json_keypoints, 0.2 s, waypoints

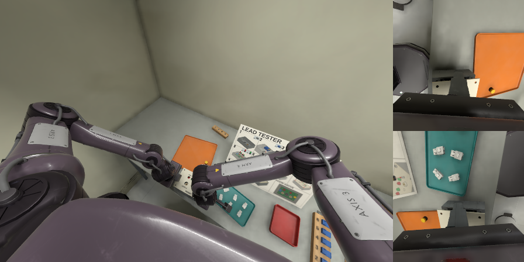R 310 28 70, 29 -6 -95, -95 12 -30, 0. L 333 216 71, 30 -1 -95, 95 -12 30, 0. Base. Head 20 50. Camera 127 29 755, 60 22 -77, 34 -94 0
{"right": {"points": [274.4, 35.0, 184.2, 319.2, 27.0, 72.7, 300.2, 29.5, 66.8]}, "left": {"points": [296.7, 217.7, 185.9, 342.2, 214.9, 74.5, 323.3, 217.3, 68.5]}, "base": [0.0, 0.0, 0.000], "head": [0.352, 0.879]}

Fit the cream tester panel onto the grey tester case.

{"right": {"points": [274.1, 38.9, 179.2, 319.1, 33.1, 67.6, 300.1, 35.6, 61.6]}, "left": {"points": [296.3, 214.3, 180.3, 341.5, 209.0, 68.8, 322.4, 211.4, 62.8]}, "base": [-0.1, -0.1, 0.000]}
